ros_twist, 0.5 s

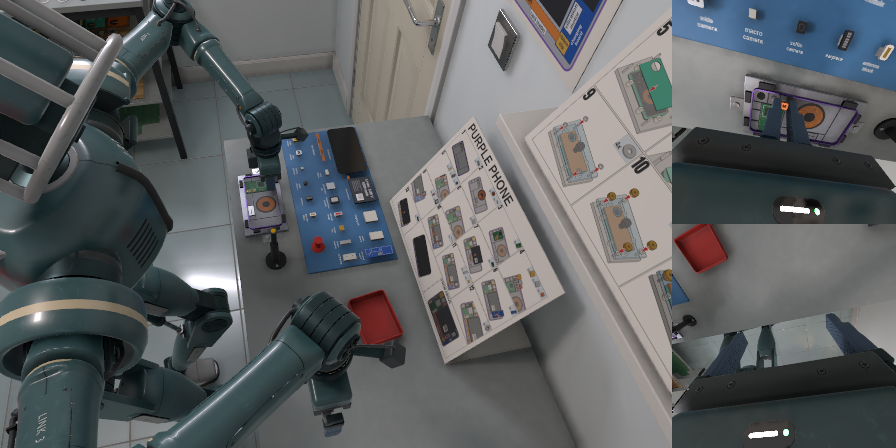R 359 -320 281, 0 0 -100, 0 -100 0, 110. L 355 262 36, 0 0 -100, -1 -100 0, 9. Base. Camera 302 -531 1004, 16 55 -82, 97 -22 4

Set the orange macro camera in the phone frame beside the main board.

right_twist: {linear: {x: 0.000, y: 0.000, z: 0.000}, angular: {x: 0.00, y: 0.00, z: 0.00}}
right_gripper: {position: 0.110}
left_twist: {linear: {x: -0.002, y: 0.001, z: -0.018}, angular: {x: 0.00, y: 0.00, z: 0.00}}
left_gripper: {position: 0.009}
cmd_vel: {linear: {x: 0.000, y: 0.000}, angular: {z: 0.000}}
